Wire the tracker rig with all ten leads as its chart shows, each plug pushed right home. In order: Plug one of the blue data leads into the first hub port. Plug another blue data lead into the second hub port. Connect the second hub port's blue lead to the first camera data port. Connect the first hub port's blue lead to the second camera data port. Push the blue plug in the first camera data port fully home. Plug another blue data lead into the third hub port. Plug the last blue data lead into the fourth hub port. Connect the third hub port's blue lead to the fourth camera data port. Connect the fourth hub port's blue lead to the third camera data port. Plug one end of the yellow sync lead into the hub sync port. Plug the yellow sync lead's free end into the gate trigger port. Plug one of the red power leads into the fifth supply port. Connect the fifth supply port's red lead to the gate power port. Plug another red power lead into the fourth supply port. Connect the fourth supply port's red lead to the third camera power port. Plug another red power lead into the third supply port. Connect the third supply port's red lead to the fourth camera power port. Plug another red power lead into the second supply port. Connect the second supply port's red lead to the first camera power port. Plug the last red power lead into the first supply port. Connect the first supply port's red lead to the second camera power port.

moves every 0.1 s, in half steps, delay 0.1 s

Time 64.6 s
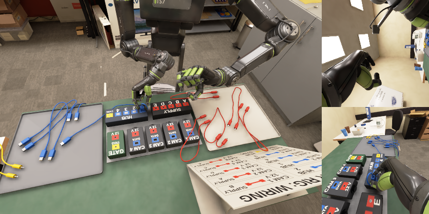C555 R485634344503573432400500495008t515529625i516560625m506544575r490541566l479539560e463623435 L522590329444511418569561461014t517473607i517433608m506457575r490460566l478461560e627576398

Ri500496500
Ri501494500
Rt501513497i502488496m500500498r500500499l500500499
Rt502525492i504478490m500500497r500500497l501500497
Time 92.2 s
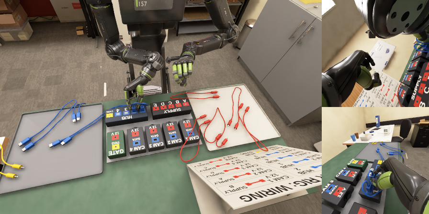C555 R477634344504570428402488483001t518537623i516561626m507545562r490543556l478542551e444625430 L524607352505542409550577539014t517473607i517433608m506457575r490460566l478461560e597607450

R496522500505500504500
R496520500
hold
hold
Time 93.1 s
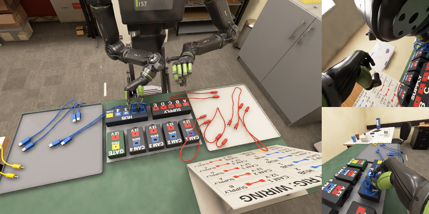C555 R477634344504570428403487482004t518534623i516562625m507544568r490540561l479540555e444625430 L524607352505542409550577539014t517473607i517433608m506457575r490460566l478461560e597607450

R498492497501500490500t495491501i498504500m499500503r500500504l500499504e493500497
R497492495502498487500t497493501i499502500m500500502r500501503
R495494496502498485500i499500500m500500502
R495498496502498487500t500495501i500499500m500500502
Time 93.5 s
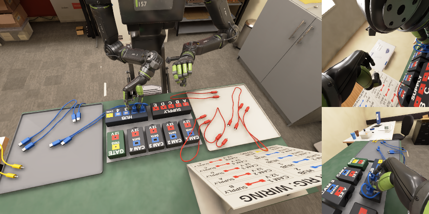C555 R477633343511570430402496481012t513528624i515566625m506544572r490540566l478539559e443625430 L524607352505542409550577539014t517473607i517433608m506457575r490460566l478461560e597607450

R498498497499500491500t501496500m500500502
R499498498500500496500
Rt502497500
Rt503497501
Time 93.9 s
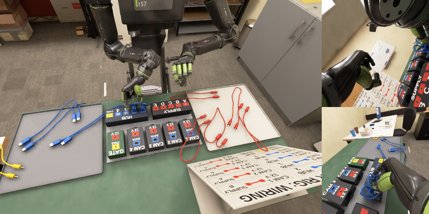C555 R477633343514570430402500480012t512527624i515565626m506544574r490540566l478539559e442625431 L524607352505542409550577539014t517473607i517433608m506457575r490460566l478461560e597607450

Rt503498501
Rt503503501i501495500
Rt502505500
Rt501506500i500494500
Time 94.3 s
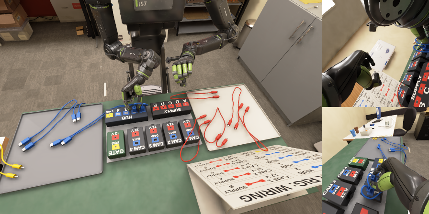C555 R477633343514570430402500480008t515529625i516562626m506544574r490540566l478539559e442625431 L524607352505542409550577539014t517473607i517433608m506457575r490460566l478461560e597607450

Rt500506500i500495500
Rt500501500
Rt501513496i502487496m500500499r500500499l501500499
Rt503525491i505475490m500500497r500500497l501501498
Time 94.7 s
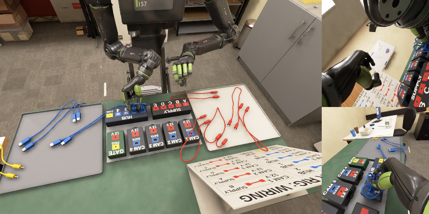C555 R477633343514570430402500480005t515531625i515559626m506544574r490540566l478539559e442625431 L524607352505542409550577539014t517473607i517433608m506457575r490460566l478461560e597607450

Rt504534485i507468483l501501497
Rm500500497r500500497
Rm500500497r500500497l500500498
Ri506469484m500500497l500500498
Rm500500497r500500497l500500498
hold
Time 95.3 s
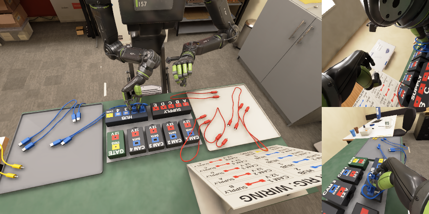C555 R477633343514570430402500480002t515533625i516558626m507544569r490540561l479540555e442625431 L524607352505542409550577539014t517473607i517433608m506457575r490460566l478461560e597607450

Rt505537482i507465480m500500497r500501497l500501498
R500500500t506543476i509459474m500500497l500501498
R500502500499500503500t506544475i509458472m500500497r500501498l500501498
R498506501501500506500t506544475m500500497r500501498l500501498
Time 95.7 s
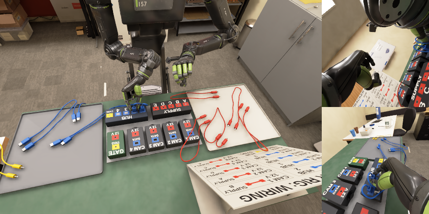C555 R477633343513570429402499480002t515534624i516558626m507544565r490541558l478541552e443625431 L524607352505542409550577539014t517473607i517433608m506457575r490460566l478461560e597607450

R498510501503500508500t506544475m500501498
R498514501501500509500
R497518502502500511500i510456471r500501499
R497520502502500511500
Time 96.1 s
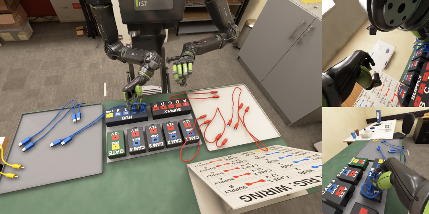C555 R477634343509570429402493481001t518537624i516561626m507545563r490542556l478542551e443625430 L524607352505542409550577539014t517473607i517433608m506457575r490460566l478461560e597607450

R497522502504500510500
R496522500504500507500
R494522499503500505500
hold
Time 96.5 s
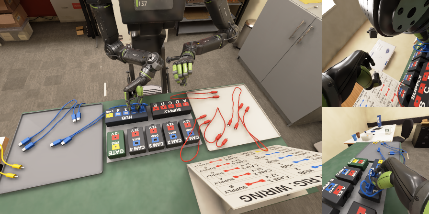C555 R477634343506570429403488480000t520539623i516562626m507545563r490542556l478542551e443625430 L525607352505542409550577539014t517473607i517433608m506457575r490460566l478461560e597607450

hold
R497506499503500501500
R500492500500500500500
R500492500
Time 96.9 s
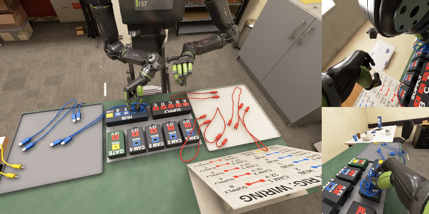C555 R478634344506570428403487480000t520540623i515563627m507545563r490542556l478542551e443625430 L524607352505542409550577539014t517473607i517433608m506457575r490460566l478461560e597607450

hold
hold
hold
hold
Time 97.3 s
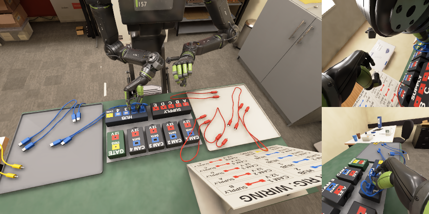C555 R478634343506569428403487480000t519540623i515564627m507545563r490542556l478542551e443625430 L524607352505542409550577539014t517473607i517433608m506457575r490460566l478461560e597607450

hold
R497496502
hold
hold
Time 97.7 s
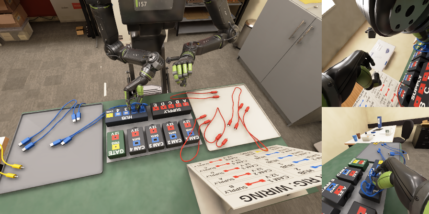C555 R478634344506569428403487480000t519540623i515564627m507545563r490542556l478542551e443625430 L524607352505542409550577539014t517473607i517433608m506457575r490460566l478461560e597607450

Rt503539476i512450469r499501500
R498500501t503540474i512449467
R497504502
R496506500
R494510501503502501500
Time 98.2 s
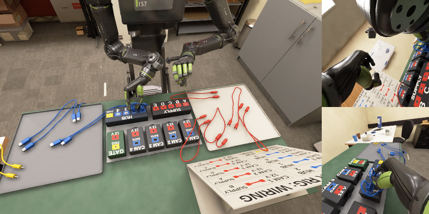C555 R478634344506569428403487480000t520542622i515565627m507545563r490543556l478542551e443625430 L524607352505542409550577539014t517473607i517433608m506457575r490460566l478461560e597607450

R493514500
R493518500504502500500
R492520498e492500495
R492522498506500501500
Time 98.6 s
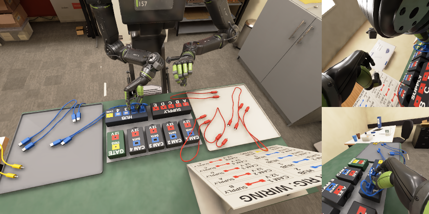C555 R478634344505569428403487480000t521542622i515565627m507545563r490543556l478542551e443625431 L525607352505542409550577539014t517473607i517433608m506457575r490460566l478461560e597607450

hold
hold
hold
R496504500503502501500
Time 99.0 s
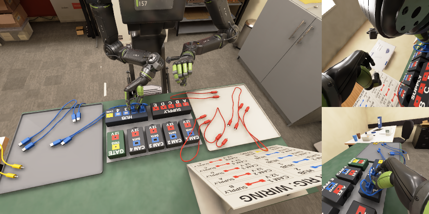C555 R478635344506569428403487480000t522543622i515565627m507545563r490543556l478542551e442625430 L524607352505542409550577539014t517473607i517433608m506457575r490460566l478461560e597607450

R498492501500500500500
R500492500
R498492501
hold
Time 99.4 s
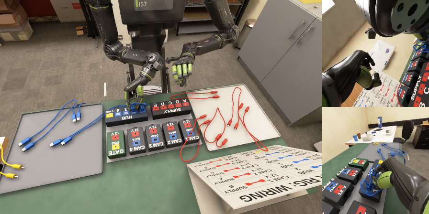C555 R478634344506570429403487479000t520543622i515566627m507545563r490543556l478542551e443625430 L524607352505542410550577539014t517473607i517433608m506457575r490460566l478461560e597607450

hold
R498498501t502536477
R497500502t500526485i509457478m500500502r500499502l500499501
R495498508t496504498i503480493m500499507r500499503l500499503
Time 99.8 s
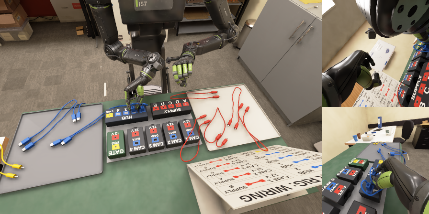C555 R478634344506569428403487480000t520543622i515566627m507545563r490543556l478542551e443625430 L524607352505542409550577539014t517473607i517433608m506457575r490460566l478461560e597606450

R494494513t495487502i501498498m500499506r500498508l501497506
R492488521t494486502i500502499m499499508l501498507
R490480530t495488501l501499505
R489468532t497491501m500499504r500499503
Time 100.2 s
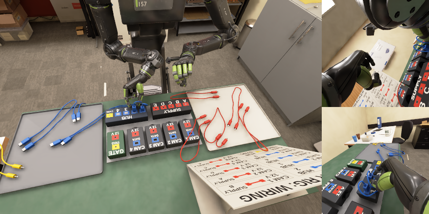C555 R477632347506569428403487480009t516530624i515564625m506543571r490541564l478539558e442625432 L524607352505542409550577539014t517473607i517433608m506457575r490460566l478461560e597606450

R490454530t500498500m500500502r500500502l500500501
R491444524t500502500r500500501e503500501
R493438519t501503500e507502493
R494450513
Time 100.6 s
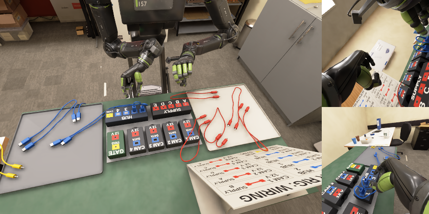C555 R475622353506569428403487480013t515526624i515566625m506543574r490541566l478539559e441624434 L524607352505542409550577539014t517473607i517433608m506457575r490460566l478461560e597607450

R496466509
R498482504
hold
hold
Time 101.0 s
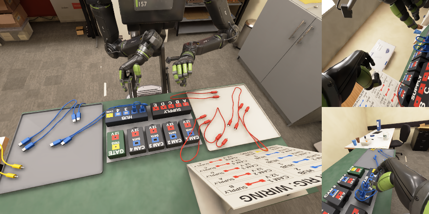C555 R474615355506570428403487480012t515528624i515566625m506543574r490541566l478539559e443625434 L524607352505542409550577539014t517473607i517433608m506457575r490460566l478461560e597607450

hold
hold
hold
R499502498
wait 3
R499500484500494500500t500499500
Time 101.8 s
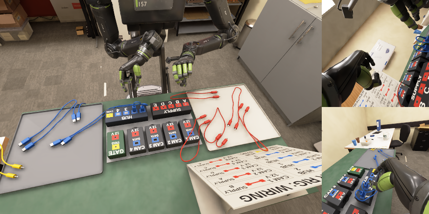C555 R474616354506570428403487480012t515528624i515566625m506543574r490541566l478539559e443625434 L524607352505542409550577539014t517473607i517433608m506457575r490460566l478461560e597607450

R500500465500488500500
R500502443501478497500
R501504426502470496500e467500454
R498504428503466498500e455498455
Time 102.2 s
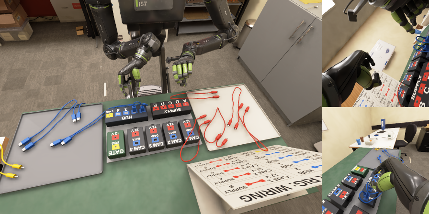C555 R475616347512570429405487471013t515527624i515567625m506543574r490541566l478539559e441625430 L524607352505542409550577539014t517473607i517433608m506457575r490460566l478461560e597607450

R495504442503464498500e446494463
R492502460503464498500e431490468
R489502471503464498500e427486473
R489502474503464498500e429484480
